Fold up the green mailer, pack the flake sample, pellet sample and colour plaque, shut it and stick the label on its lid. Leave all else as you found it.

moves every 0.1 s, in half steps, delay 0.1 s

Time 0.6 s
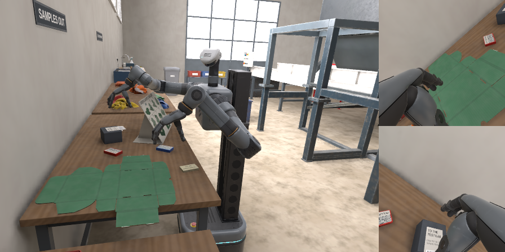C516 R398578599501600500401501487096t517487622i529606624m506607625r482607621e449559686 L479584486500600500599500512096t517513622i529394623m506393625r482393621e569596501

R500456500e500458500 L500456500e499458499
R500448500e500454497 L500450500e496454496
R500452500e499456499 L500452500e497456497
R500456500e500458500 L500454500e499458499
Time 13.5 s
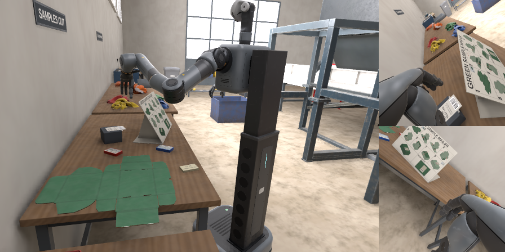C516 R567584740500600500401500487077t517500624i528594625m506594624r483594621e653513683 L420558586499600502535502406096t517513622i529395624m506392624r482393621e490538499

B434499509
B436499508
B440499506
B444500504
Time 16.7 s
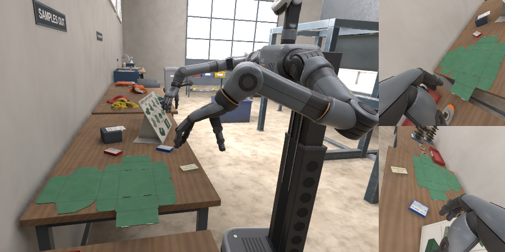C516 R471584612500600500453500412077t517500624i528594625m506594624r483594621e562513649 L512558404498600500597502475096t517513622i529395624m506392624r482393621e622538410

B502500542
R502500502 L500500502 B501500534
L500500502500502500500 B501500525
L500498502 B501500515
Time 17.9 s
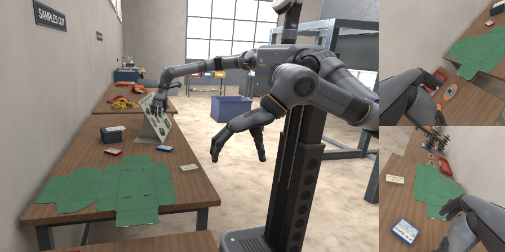C516 R461584591500600500465500406077t517500624i528594625m506594624r483594621e548513641 L530558390498600500599502488096t517513622i529395624m506392624r482393621e636538411

R501540486 L473522527
R503580470500502500500 L447546553
R502598464 L437554561
R502598466500502500500 L434554563500502500500
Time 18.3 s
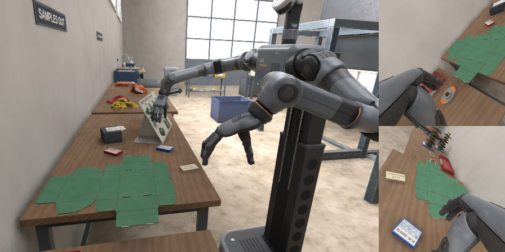C516 R462595587500600500465500406077t517500624i528594625m506594624r483594621e547517639 L523564397498600500599502488096t517513622i529395624m506392624r482393621e633539411

R504596466 L436552563
R505588468500502500500e486544470 L440552562
R505558479 L440554562
R500522490 L439554560
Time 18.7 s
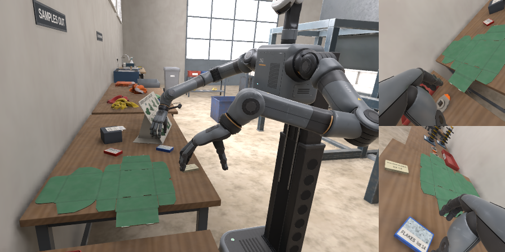C516 R462616579501600500464500407077t517500624i528594625m506594624r483594621e543530632 L507578413499600500599501487096t517513622i529395624m506392624r482393621e620545412

L439552560
L440552562500502502500
L440552562
R500500500 L440552562
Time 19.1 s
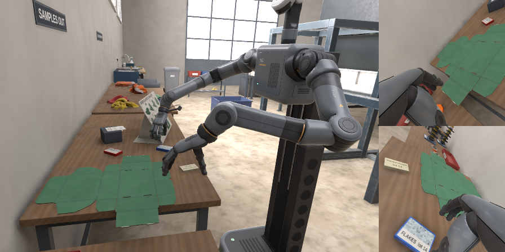C516 R462617579500600500464500407077t517500624i528594625m506594624r483594621e543530632 L494590426499600500599501487096t517513622i529395624m506392624r482393621e607552418

L438552562
L438552562
L438554562
L441554560500502500500
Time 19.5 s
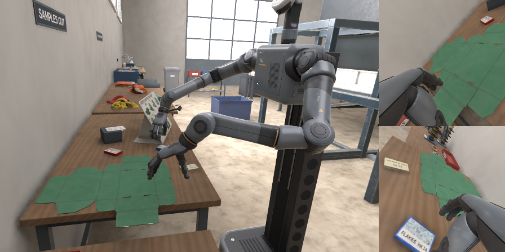C516 R462617579500600500464500407077t517500624i528594625m506594624r483594621e543530632 L480601439499600500599501487096t517513622i529395624m506392624r482393621e594558427

L441552560
L441552560
L440554562
L441554560
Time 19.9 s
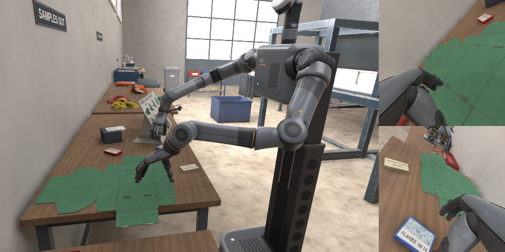C516 R462617579500600500464500407077t517500624i528594625m506594624r483594621e543530632 L466613453499600500599501486096t517513622i529395624m506392624r482393621e579559438

L441554560
L446550557
L468530534
L490510508
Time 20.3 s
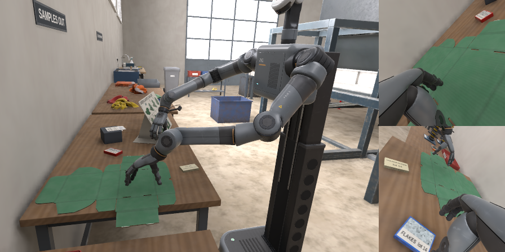C516 R462617579501600500464500407077t517500624i528594625m506594624r483594621e543530632 L455623464499600500599501486096t517513622i529395624m506392624r482393621e567557451

hold
hold
hold
L500500500500502500500
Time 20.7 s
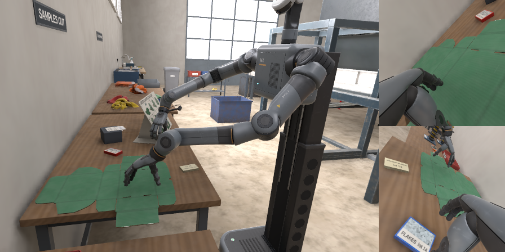C516 R462616579500600500464500407077t517500624i528594625m506594624r483594621e543530632 L455623463498600500599502486096t517513622i529395624m506392624r482393621e567557451

R512516494
R535542483
R541560481t500501500m500499500r500497500
R523562489t500504500i500498500m500498500
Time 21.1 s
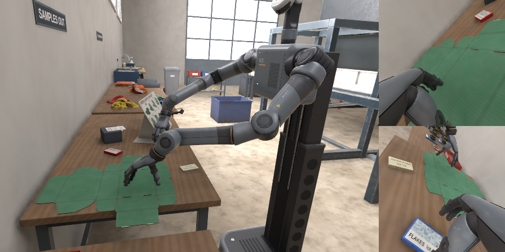C516 R468625576501600500464500407077t517500624i528594625m506594624r483593621e545534632 L455623463498600500599502485096t517513622i529395624m506392624r482393621e567557451

R507556497t500501500m500497500
R502544500t500504500i500495500m500495500r500497500
R500526500i500498500m500499500
R500512500t500509500i500496500m500498500
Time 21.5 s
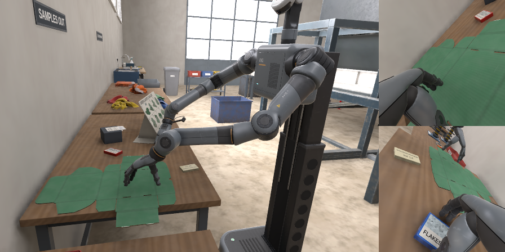C516 R469634576501600500464500407071t517503624i528590625m506590624r484590621e545538628 L455623463498600500599502485096t517513622i529395624m506392624r482393621e567557451

R500504500t500499500i500500499
Rt500504500i500496500m500497500
Rt500506500i500496500m500497500
Rt500507500i500495501m500496500r501493500
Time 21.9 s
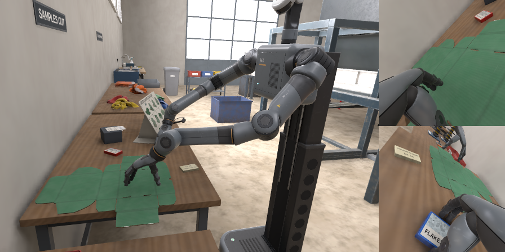C516 R469635576500600500464500407064t517507624i527586625m506588624r484589621e545540627 L455623463498600500599502485096t517513622i529395624m506392624r482393621e567557451

Rt501513499i499493500m500494500r501492500
Rt501515499i499491500m500493500r501492500
Rt501514498i499490499m500493499r501494500
Rt500513498i499489499m500493499r500498500
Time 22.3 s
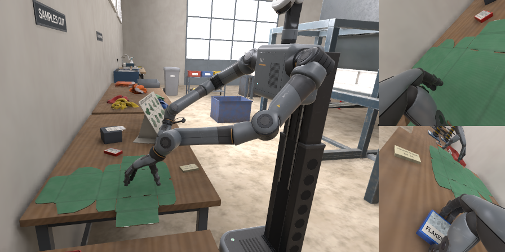C516 R469635576500600500464500407051t517515624i527583625m506583624r484582621e545539628 L455623463498600500599502485096t517513622i529395624m506392624r482393621e567557451

Rt500514498r500498500
Ri499490499m500494500r500498500
R502498500
R502470500
R500442500e502464527
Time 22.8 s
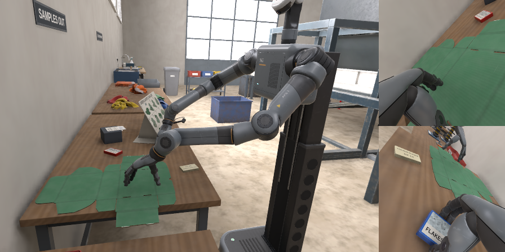C516 R469632576501600500464500407050t517514623i527581625m506581625r484581621e545538629 L455623463499600500599501485096t517513622i529395624m506392624r482393621e567557451

R494450499500504502500e499466522
R489472495500510500500
R476484490500520500500
R464488486500528500500
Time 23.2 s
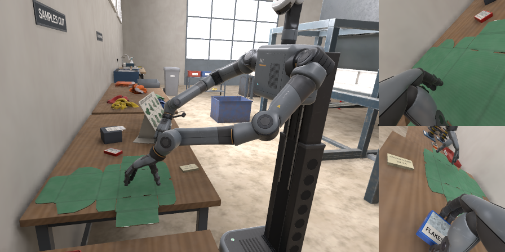C516 R467625575500600500458500409050t517514623i527581625m506581625r484581621e545533632 L455623464498600500599502485096t517513622i529395624m506392624r482393621e567557451

R461492483500532500500
R457492484500534500500
R455492483500536500500
R457494484500536502500
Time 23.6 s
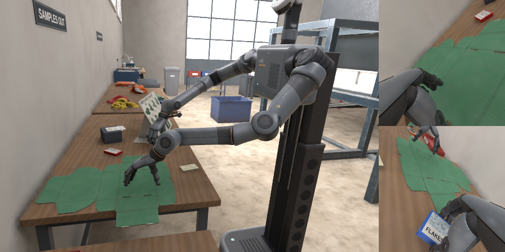C516 R458623572501600500437501422050t517514623i527581625m506581625r484581621e542534629 L455623463498600500599502485096t517513622i529395624m506392624r482393621e567557451

R457494484500536502500
R456498488500538502500t502515498m500495499
R455498490500536502500
R456500494500536500500
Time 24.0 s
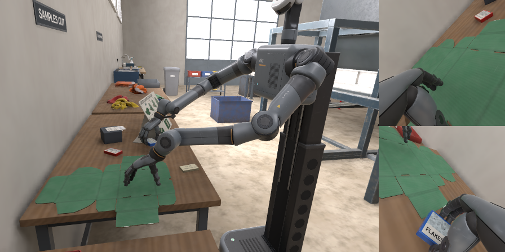C516 R448622568500600500418500442050t517514623i527581625m506581625r484581621e540538624 L455623463498600500599502485096t517513622i529395624m506392624r482393621e567557451

R455500500500536500500
R456506504502536500500
R455508508501536502500
R457512510500534502500
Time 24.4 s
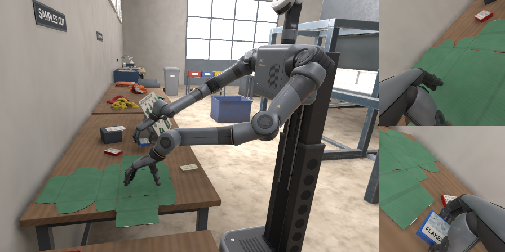C516 R438623568501600500406501467050t517514624i527581625m506581624r484580621e537544615 L455623463498600500599502485096t517513622i529395624m506392624r482393621e567557451

R467518511500528500500
R480526508500518500500
R489540504500510502500
R497550503
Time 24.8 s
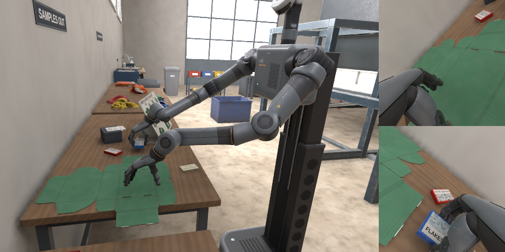C516 R431629570500600499401500485050t517514624i527581625m506581624r484580621e534549603 L455623463498600500599502485096t517513622i529395624m506392624r482393621e567557451

R500538500
R500520500
R500508500
hold
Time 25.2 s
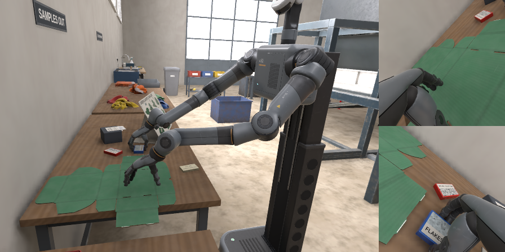C516 R431635570500600500401500485050t517514623i527581625m506580624r484580621e534550599 L455623463498600500599502485096t517513622i529395624m506392624r482393621e567557451

hold
hold
Rt500507500i500496500m500498500r500499500 L497500493
R502502500t500501500i500501500m500500501r500500501 L497498487500498500500
R502500500t500499500m500501500r500501500 L498498489
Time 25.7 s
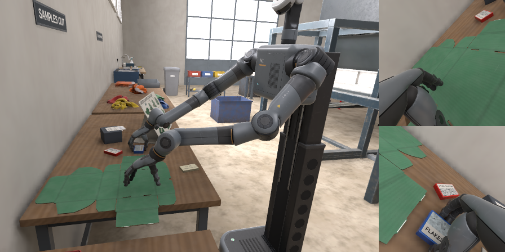C516 R431635570500600500401500485051t517513624i527581625m506581625r484581621e534550599 L455623462498600500599502486096t517513622i529395624m506392624r482393621e567557450

R501490502t500499500i500502500m500502500r500502500
R500454502t500498500i500502500m500502500r500503499
R505422497t500500499i500501500m500500499r500501500e505476557
R529436482500498500500t500494500i500505500m500505500r500505500
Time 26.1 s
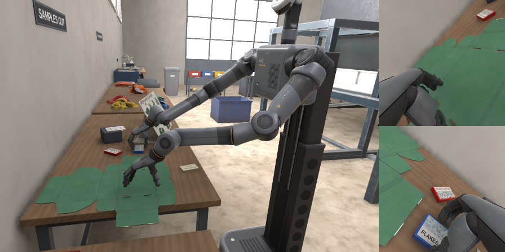C516 R431626570500600500401499485055t517512623i527584625m506583625r484583621e535548606 L455623462499600500599501486096t517513622i529395624m506392624r482393621e567557450

R555466466500494498500t500489500i501510500m500511500r499510500
R573484451500492498500t500484500i501514500m500516500r499514500
R581490445500490500500t500484500i501513500m500518500r499516500
R581496445500490500500t500484498i501512498m500516499r499516499
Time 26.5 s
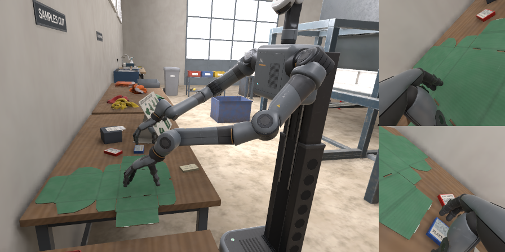C516 R446620561499600500402500479086t517496623i528598625m506599625r483597621e543549616 L455623462498600500599502486096t517513622i529395624m506392624r482393621e567557450

R581496445500490498500i501510498m500510499
R581496445500490498500
R581498445500492500500e526512512
R581498445500492500500
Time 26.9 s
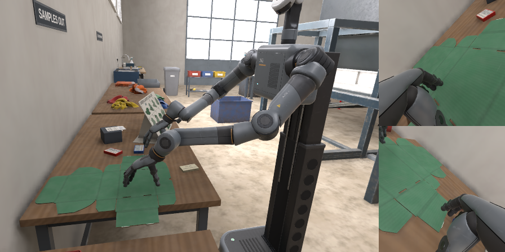C516 R464619548499600500404499473096t517486622i529608623m506608624r482608620e549553619 L455623462498600500599502486096t517513622i529395624m506392624r482393621e567557450

R581498445500490498500
R579498444499490498500
R579498444498490500500
R581498445500490500500
